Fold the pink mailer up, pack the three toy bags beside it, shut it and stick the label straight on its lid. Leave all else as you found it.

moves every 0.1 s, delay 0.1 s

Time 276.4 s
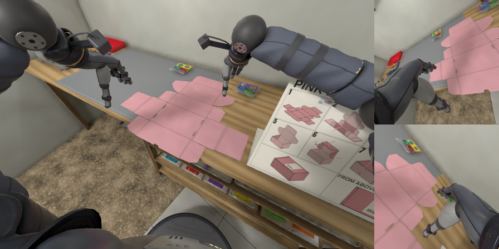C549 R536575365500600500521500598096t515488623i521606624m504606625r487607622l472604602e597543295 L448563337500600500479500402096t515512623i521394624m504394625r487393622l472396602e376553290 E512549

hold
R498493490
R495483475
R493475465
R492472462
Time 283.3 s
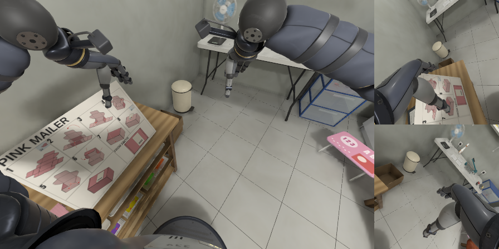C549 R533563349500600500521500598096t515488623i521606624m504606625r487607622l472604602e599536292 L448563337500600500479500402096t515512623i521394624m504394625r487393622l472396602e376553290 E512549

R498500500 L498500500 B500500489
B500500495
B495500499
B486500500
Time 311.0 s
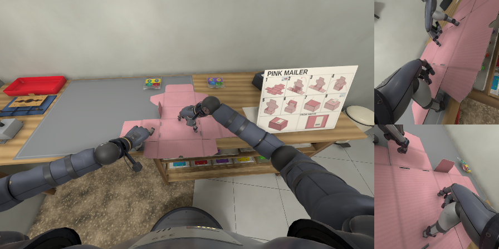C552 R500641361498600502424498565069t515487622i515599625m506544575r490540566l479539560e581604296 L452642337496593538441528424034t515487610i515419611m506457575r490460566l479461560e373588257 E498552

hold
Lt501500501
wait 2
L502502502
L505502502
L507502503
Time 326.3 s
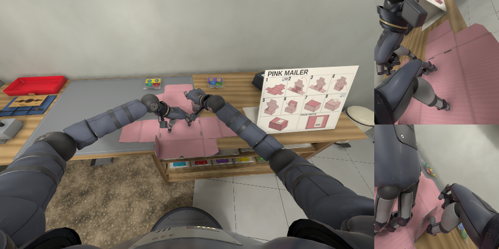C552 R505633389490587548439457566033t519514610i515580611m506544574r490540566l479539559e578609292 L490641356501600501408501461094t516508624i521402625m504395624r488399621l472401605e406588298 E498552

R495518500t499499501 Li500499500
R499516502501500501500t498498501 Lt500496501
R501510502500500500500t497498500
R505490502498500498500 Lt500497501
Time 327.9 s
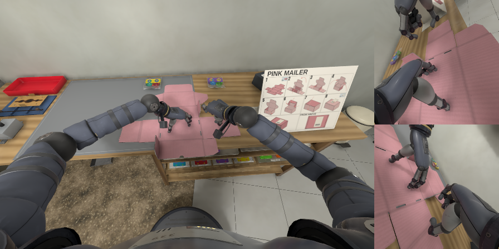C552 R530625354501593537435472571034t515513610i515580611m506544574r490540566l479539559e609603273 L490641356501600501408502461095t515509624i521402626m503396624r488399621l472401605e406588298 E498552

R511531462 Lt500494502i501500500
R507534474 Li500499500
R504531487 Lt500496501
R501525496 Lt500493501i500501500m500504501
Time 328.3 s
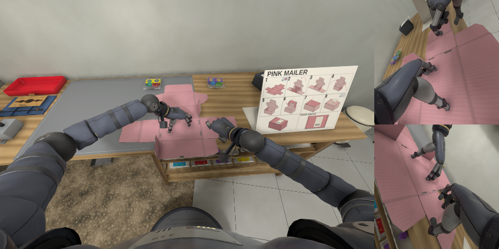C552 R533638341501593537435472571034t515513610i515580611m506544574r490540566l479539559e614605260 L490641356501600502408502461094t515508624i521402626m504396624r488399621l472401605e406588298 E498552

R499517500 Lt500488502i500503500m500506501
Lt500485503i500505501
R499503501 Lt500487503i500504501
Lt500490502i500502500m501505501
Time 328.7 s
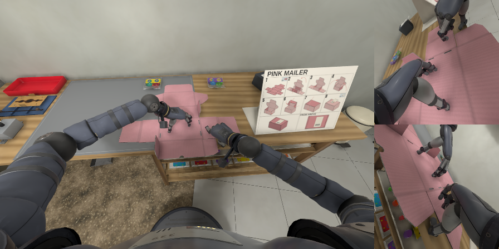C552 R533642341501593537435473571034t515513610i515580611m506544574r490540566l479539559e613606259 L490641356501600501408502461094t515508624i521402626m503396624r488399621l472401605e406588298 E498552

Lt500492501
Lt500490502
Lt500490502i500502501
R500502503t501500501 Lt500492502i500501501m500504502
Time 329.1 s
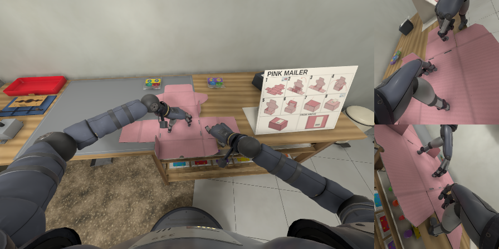C552 R533642341501593537435473571034t515513610i515580611m506544574r490540566l479539559e613606259 L490641356501600501408502461094t515508624i521402626m504396624r488399621l472401605e406588298 E498552

R499502504 Lt500495501i500500501
Lm500504501
Lt500492502i500501500
Lt500489502i500503500m501505501
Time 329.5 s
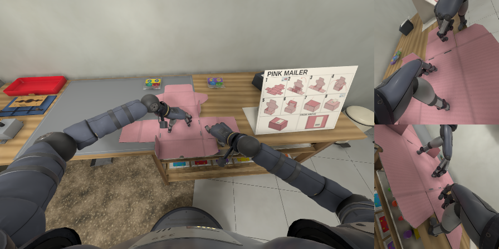C552 R533642341501593537435473571034t515513610i515580611m506544574r490540566l479539559e613607260 L490641356501600502408502461094t515508624i521402627m503396624r488399621l472401605e406588298 E498552

Lt500487502
R498503502 Lt500488502
R495503503500499500500 Lt500489502
R493502502 Lt500491502i500502500
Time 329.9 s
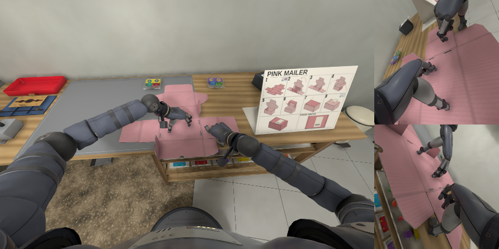C552 R532642341501593537435473571034t515513610i515580611m506544574r490540566l479539559e613607260 L490641356501600502408501461094t515508624i521402626m503396624r488399621l472401605e406588298 E498552

R493502502 Lt500493501i500501500m501504501
R495502501 Lt500494501
R496501501 Lt500495501i500499500
R496499502 Lt500495501
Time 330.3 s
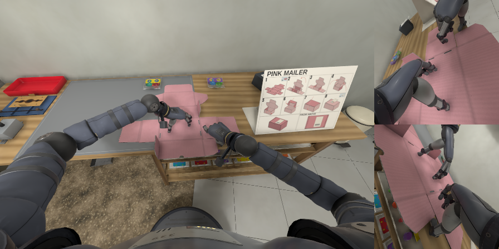C552 R530642342501593537434473570035t513512611i515580611m506544574r490540566l479539559e611608261 L490641356501600502408502461094t515509624i521402626m504396624r488399621l472401605e406588298 E498552

R496495502t504502500 L497513498t500496501m500503501
R495490501t505502499
R493485501t505503499 Lt500497501
R489483501t506504498
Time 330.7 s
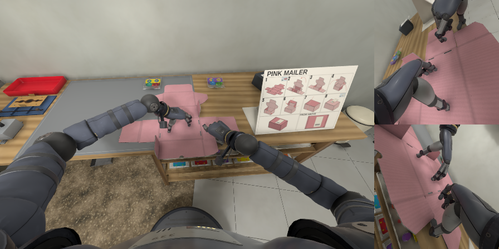C552 R529639341501593537434473570036t513511611i515580611m506544574r490540566l479539559e611607262 L490641356501600502408502461095t515509624i521402626m503396624r488399621l472401605e405588298 E498552

R486482501 Li500498500
R482483501t506504498 Lm501502501
R479486500t506504498
R474490500t507504498 Lt502495501i501499499
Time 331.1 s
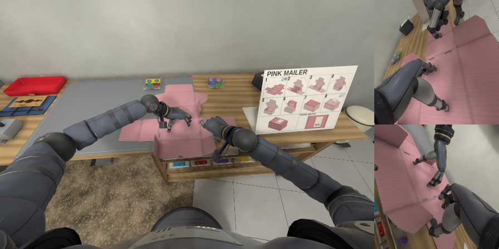C552 R525631341501593537434473570035t513512610i515580611m506544574r490540566l479539559e609608266 L490641356501600502408502461095t513509624i520402626m503397624r488399621l472401605e405588298 E498552

R470495501 Lt502494501m501503501
R470500503502501503500t503500501 Lt502493502i501500500
R474503503506501506500t497498501 Lt502494502
R478510502508500508500 Lt501495501
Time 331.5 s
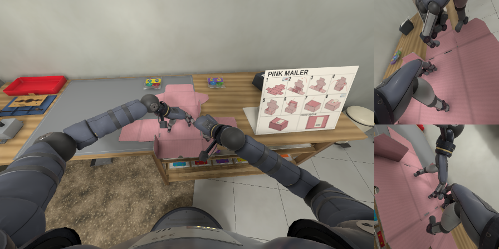C552 R512629341497592540435468569032t518514609i515580611m506544574r490540566l479539559e598615269 L490641356501600502408502461095t514509624i521401626m504396624r488399621l472401605e406588298 E498552

R481516501510500509500t497499501 Lt501496501i500499500
R486519500509500508500 Lt501494502i500501500
R493518499505500505500e497508484 Lt502495502i500500499
R498515500e500503492
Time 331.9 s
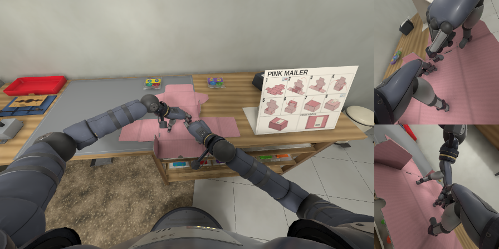C552 R506636341488586550439454565034t516513610i515580611m506544574r490540566l479539559e594620261 L490641356501600502408502461095t513509624i521401626m503396624r488399621l472401605e406588298 E498552

R500513501 Lt502493501i500501500
R501502502499500499500 Lt502491502i500502501m501504502
R505483503497500497500 Lt502492502i500501501
R510471504495500496500 Lt502494502m501503502
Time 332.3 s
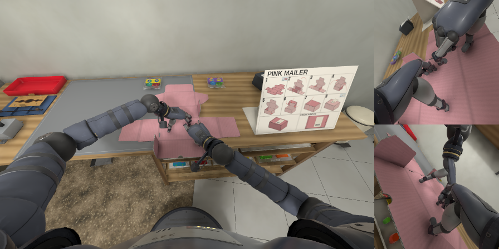C552 R506635341490586549439455565034t516513610i515580611m506544574r490540566l479539559e595619262 L490641356501600502408502461095t513509624i521401626m504396624r488399621l472401605e406588298 E498552

R515472503494500495500 Li501500500
R522479504495500495500 Lt501493501i500501500
R530486505495500496500 Lt501489502i500503500m500504501
R539492508495500496500 Lt501487502i500504501m500505501
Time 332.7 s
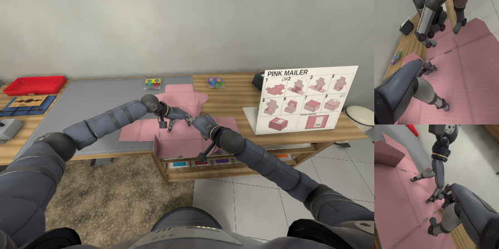C552 R516626342495590543436464568034t516513610i515580611m506544574r490540566l479539559e602612269 L490641356501600502408502461094t513509624i521402626m504396624r488399621l472401605e406588298 E498552

R546497511496500497500 Lt502488503i500503501
R550500515497500498500 Lt502491502i500502500m501504501
R553501518498500498500 Lt502493502i500501500
R551501520498500498500
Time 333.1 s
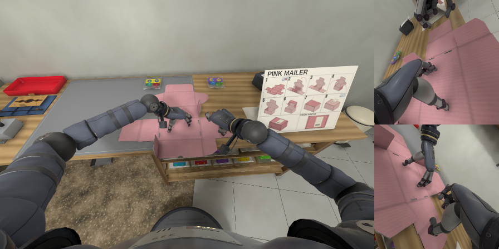C552 R537625347499592539435470570034t516513610i515580611m506544574r490540566l479539559e617599265 L490641356501600502408502461094t513508624i521402626m503397624r488399621l472401605e406588298 E498552

R547502521498500498500
R543507524 Lt502495501i500499500m501503501
R541517528
R536526528
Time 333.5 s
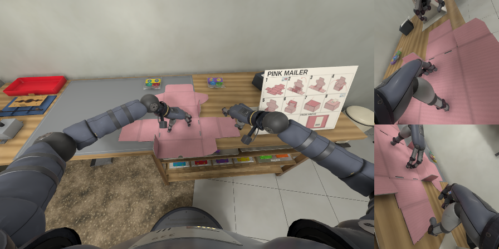C552 R556628357501593537434472570034t516513610i515580611m506544574r490540566l479539559e625589263 L490641356501600502408502461094t513509624i521402626m503397624r488399621l472401605e406588298 E498552

R529530525
R520529518 Lt502496501
R509523509 Li500499500
R501517503
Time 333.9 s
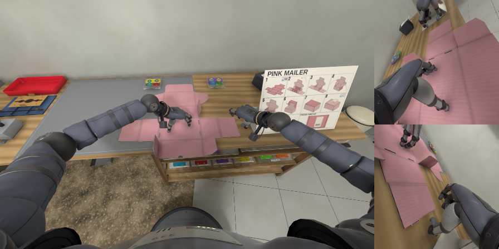C552 R565639364500593537434472570034t516513610i515580611m506544574r490540566l479539559e624589264 L490641356501600502408502461095t514509624i521402626m504397624r488399621l472401605e406588298 E498552

R498514501 Lt501497501m500502501
R498510501
R499506501
hold
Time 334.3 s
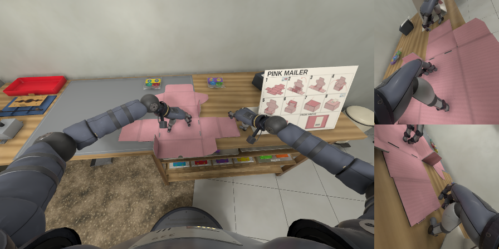C552 R564642364501593537434472570033t515513610i515580611m506544574r490540566l479539559e623591265 L490641356501600502408502461095t513509624i521402626m503397624r488399621l472401605e406588298 E498552

Rt500499500 Lt502497501
hold
R499498500 Lt502496501
R498488498
R494483494 Lm501503501
R488486487
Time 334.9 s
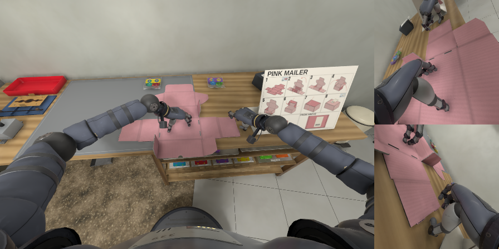C552 R563639363501593537434472570034t515513610i515580611m506544574r490540566l479539559e624590264 L490641356501600502408502461095t513509624i521402626m503397624r488399621l472401605e406588298 E498552

R478492478
R467494469499501500500 Lm501502501
R460495465 Lt502497501
R460496467500501500500
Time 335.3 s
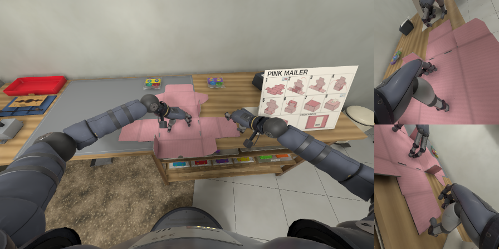C552 R552635352501593537435473571034t515513610i515580611m506544574r490540566l479539559e623594259 L490641356501600502408502461095t513509624i521402626m503397624r488399621l472401605e406588298 E498552

R464503473e487521495
R471512479
R476518485
R478519491
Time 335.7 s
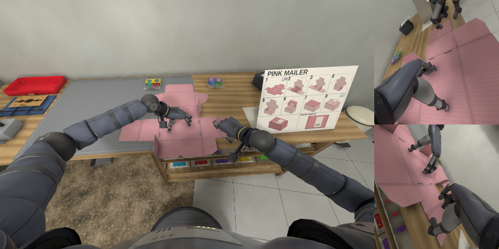C552 R538637340501593537435472571034t515513610i515580611m506544574r490540566l479539559e617603257 L490641356501600502408502461095t513509624i521401626m504397624r488399621l472401605e406588298 E498552

R479515495
R480508498
R482499500
R483490501
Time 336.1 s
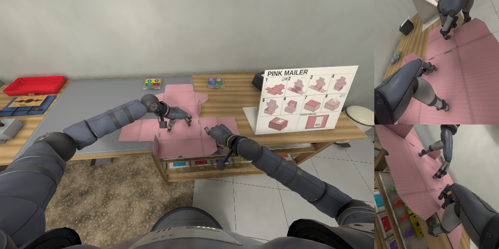C552 R530641338501593537435472571034t515513610i515580611m506544574r490540566l479539559e610610257 L490641356501600502408502461095t513509624i521401626m504397624r488399621l472401605e406588298 E498552

R484484501
R484481501
R483482501
R481484501t500501500
